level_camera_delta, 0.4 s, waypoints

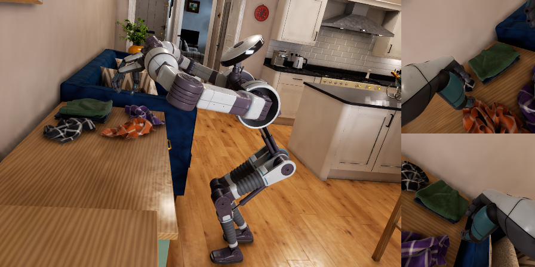R -388 390 1834, -8 100 -2, -98 -9 -17, 45, tips 21 25 153, 30 91 155, 6 91 154. L -336 398 1531, -7 100 0, 100 7 -1, 46, tips 21 -25 153, 30 -91 154, 6 -91 154. Base. Camera 1436, 5 35 93, 99 -15 0

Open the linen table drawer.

R503498501500500500499t500500500i500500500m500501500 L503498501500500501501t500500500i500500500m500500500 B397514499
